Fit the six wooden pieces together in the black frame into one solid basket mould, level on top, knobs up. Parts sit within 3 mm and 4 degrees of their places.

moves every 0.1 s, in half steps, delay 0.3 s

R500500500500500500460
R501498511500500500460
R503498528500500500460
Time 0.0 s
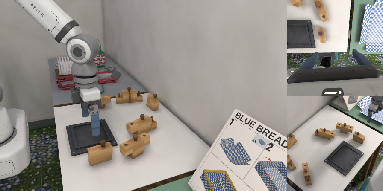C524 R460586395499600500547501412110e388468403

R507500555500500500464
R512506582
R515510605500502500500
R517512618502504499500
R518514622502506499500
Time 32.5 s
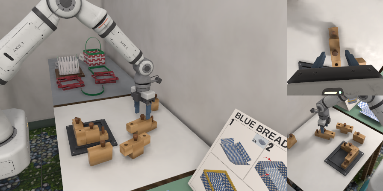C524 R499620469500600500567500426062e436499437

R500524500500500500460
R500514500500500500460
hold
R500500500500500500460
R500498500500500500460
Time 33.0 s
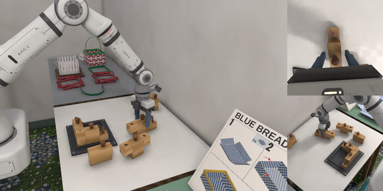C524 R499630469500600500567500426057e440504439

R499500498500500500464
hold
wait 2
R500482500499498498500
R496460500499496498500
R477432499500482500500
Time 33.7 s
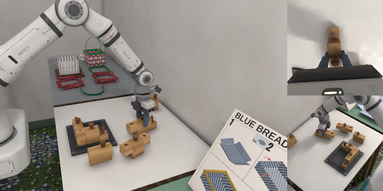C524 R499630469500600500567501426036e440505439

R452416496500462500500
R428420493500438500500
R407436491498420501500
R393456491498412501500
R388472490498410501500
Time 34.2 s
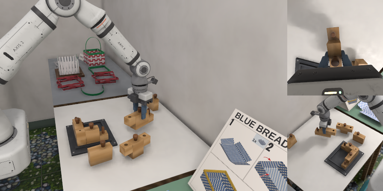C524 R494618468500600500577500436035e433496437

R385490489498412501500
R388506490498418501500
R406526494498440501500
R431540494501464502500
R462542497501482502500
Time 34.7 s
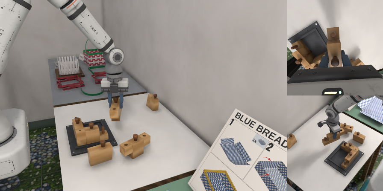C524 R467608465501600500600499509035e413480432

R486532499
R497516499
hold
hold
R500498500
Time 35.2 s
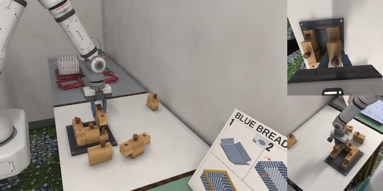C524 R451616464500600500591500541035e410479434

R500500500
R499504498
R497508499
R497508499
R500508500
R502510499
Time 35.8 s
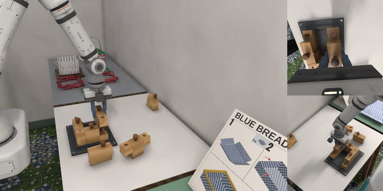C524 R451618464500600500591500540035e410480434

R499510498
R498510496
R499508498
R500508500
R500510500
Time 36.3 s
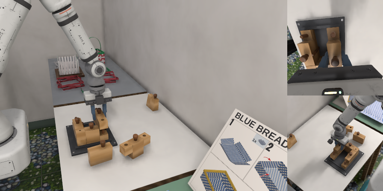C524 R451621464500600500591500540035e412481436

R497510499
R497510499
R499510498
R500510500
R501510502
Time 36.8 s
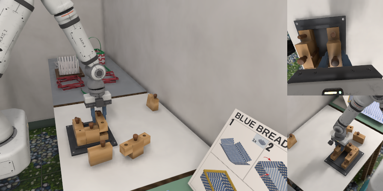C524 R450624463500600500591500540035e414483437

R503508501
R503508501
R503506501
R501504502
hold
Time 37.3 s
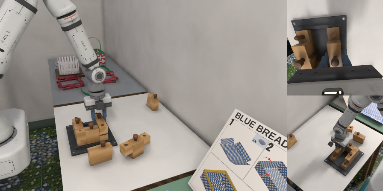C524 R450627463500600500591500540035e416484438

hold
R500498500500500500500
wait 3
R500500500500500500510
R500500500500500500509
hold
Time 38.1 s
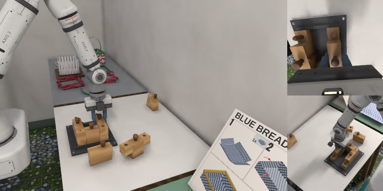C524 R451628463499600500592501540036e417485439

hold
R500496500500500500505
R500482500499502498500
R500462500
R499434498
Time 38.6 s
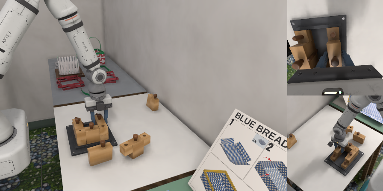C524 R451628463499600500591501540045e417485439

R507416492500504500500
R527416474500520500500
R549430456500540500513
R570456440500564500500
R582478429500580500500
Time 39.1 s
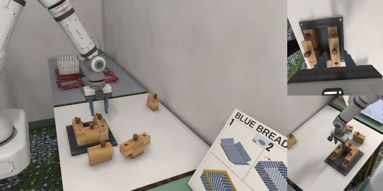C524 R452612462500600500593500537050e409478433

R589498425500586500500
R590510422500586500500
R587522424500584500500
R582528429500578500500
R570534440499558498500
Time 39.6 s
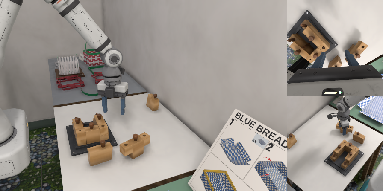C524 R472605445500600500596500472063e411477422

R556536452499536498500
R536532470499516498500
R519524485499506498500
R507512496
hold
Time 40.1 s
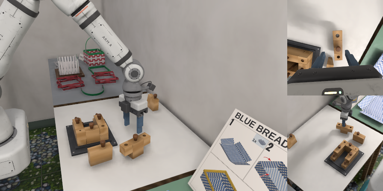C524 R491613429500600500568500427062e427485417

hold
R498518501
R498536501
R500548500
R500548500
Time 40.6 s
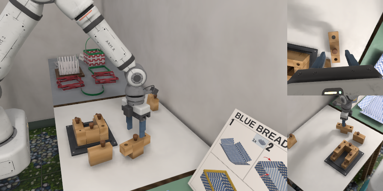C524 R493615428500600500567500426062e430488416

R500544500
R500536500502500499460
R500524500502500499460
R500514500500500500460
R500506500500500500460
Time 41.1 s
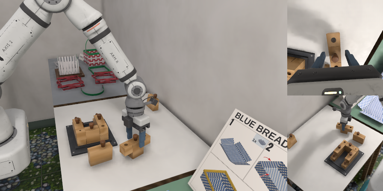C524 R493628429500600500568500426062e437493418

R500500500500500500460
R499498498500500500464
R500498500
hold
hold
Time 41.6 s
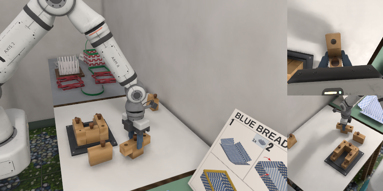C524 R493630428500600500568500426035e439495418

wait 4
R500496500
hold
hold
hold
R497482499
R495460503
R478436514500502500500
R461420530500504500500
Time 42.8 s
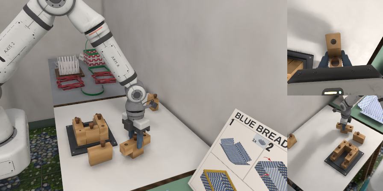C524 R493630429500600500568500426035e439495418

R440416545500508500500
R426424557500514500500
R417436565501516502500
R411444568501516502500
R407452572501518502500
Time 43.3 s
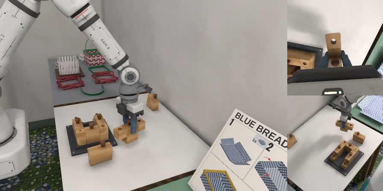C524 R485613434501600500565500424035e425484419

R404460574501518502500
R404470574501516502500
R404478574500516500500
R403492577500516500500
R406508575501514502500
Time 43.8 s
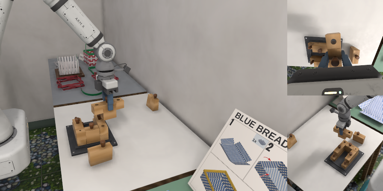C524 R461599452500600500552500415035e403474422

R426534560
R449556541501504502500
R474574523
R491578509
R498562501
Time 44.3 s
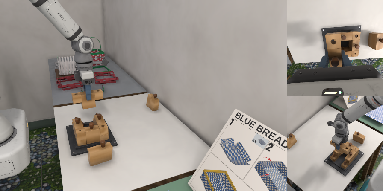C524 R437599470501600499542499409035e392471427

R502538499
R500516500
R500504500
hold
hold
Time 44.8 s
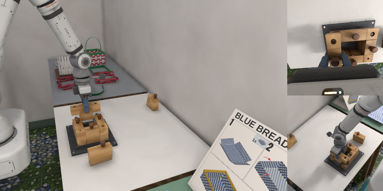C524 R433616473500600499541499409035e401477438

R500500500
R500502500
R499504498
R501506497
R501508497
R501510497
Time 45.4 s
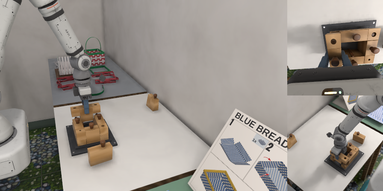C524 R433617473500600499541499409035e401478439

R499510498
R500510500
R502510499
R502510499
R499510498
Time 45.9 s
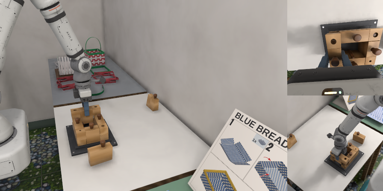C524 R433620473500600499541499409035e403479440

R499510498
R499510498
R500510500
R500510500
R500510500
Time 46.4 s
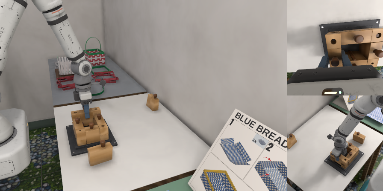C524 R434623472500600499541499409035e405480442

R500510500
R498510501
R499510503
R499508503
R501504502
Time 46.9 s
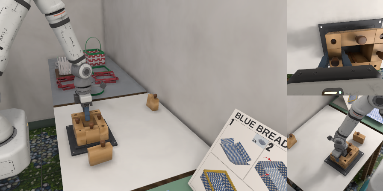C524 R434626472500600499541499409035e407482444

R500502500
hold
hold
R500502500500500500510
R500502500500500500509
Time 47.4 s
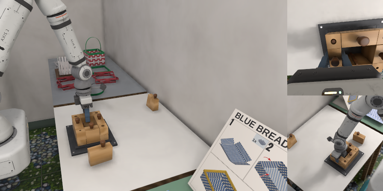C524 R434628473500600500541500409035e408483445

hold
hold
hold
hold
R500494500500500500505
R500478500
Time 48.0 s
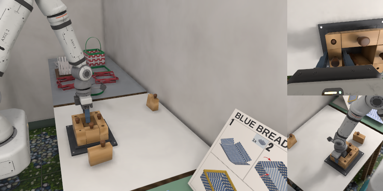C524 R434628473500600500541500409044e408483446

R499456498
R500434500
R510422506
R536426524
R563440541500500500497
R586462556
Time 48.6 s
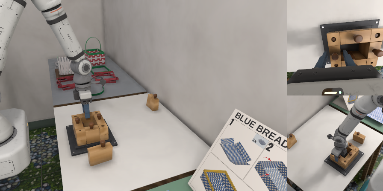C524 R434619473500600500541500409049e403479440

R597478564500498500500
R604490567
R604498567500498500500
R604504567
R604506567502498499500
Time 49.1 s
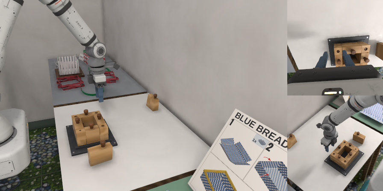C524 R451606485500600500541500409046e405479439

R604510567501496497500
R602512568
R602516568
R601518566502498499500
R600520564
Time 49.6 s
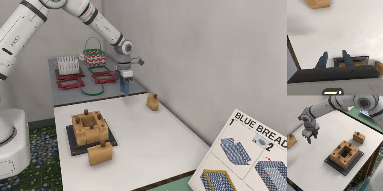C524 R479607503500600500543500410046e422495451

R596520562
R585520557
R567518546
R546514532
R528510519
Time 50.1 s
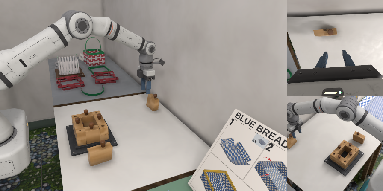C524 R505611521500600500545500411046e438522463

hold
hold
hold
hold
R501512502
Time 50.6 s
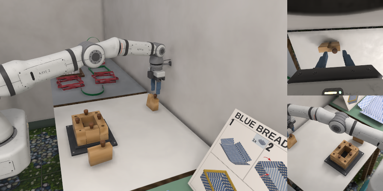C524 R516615528500600500545500411046e445549468

R499524503
R498532501498500501500
R498532501498500501460
R500524500500500500460
R500512500500500500460
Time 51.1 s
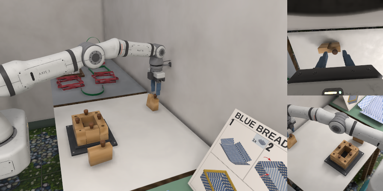C524 R516617529500600500545500411046e445549468

hold
R500502500500500500463
hold
hold
hold
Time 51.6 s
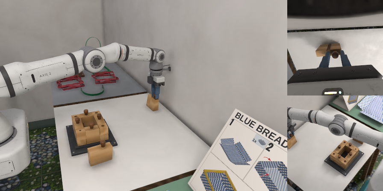C524 R516623529500600499545500411028e446554469

hold
R495482496
R487468489500498500500
R472458477500490500500
R456460464500484500500
R442458456500474500500
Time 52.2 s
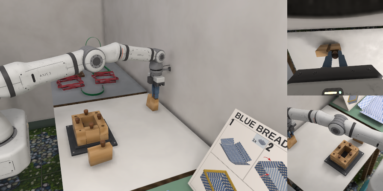C524 R516622529500600499545500411018e445551469

R430454445500450500500
R422452439498428501500
R422454439498414501500
R427460444498408501500
R431464446499408503500
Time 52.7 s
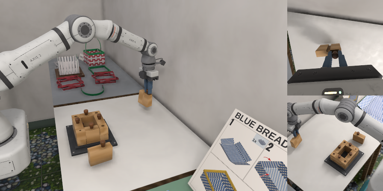C524 R504611519501600500564500423018e437519462

R432466445498408501500
R432468445498406501500
R431468446498406501500
R432468448498408501500
R432470445498408501500
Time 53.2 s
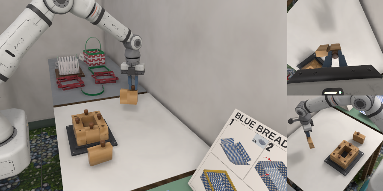C524 R485600503501600500600499495018e423495450

R432472445498406501500
R430474445498406501500
R431476446498406501500
R430478445498406501500
R426482442498408501500
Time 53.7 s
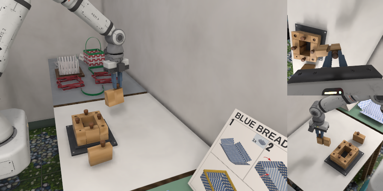C524 R467592488500600500568499573018e408480438

R421488438498414501500
R417502433498424501500
R420522436498438501500
R441546452499460503500
R465560473501480502500
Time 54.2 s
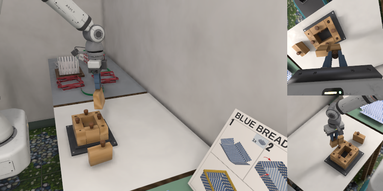C524 R447587473500600500490500600018e392471424

R488554490
R496536497
hold
R500502500
hold
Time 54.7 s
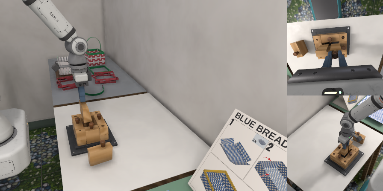C524 R434599462500600500459499591018e388469421

hold
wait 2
R500502500498500501500
R498506501
R499510503
R500510500
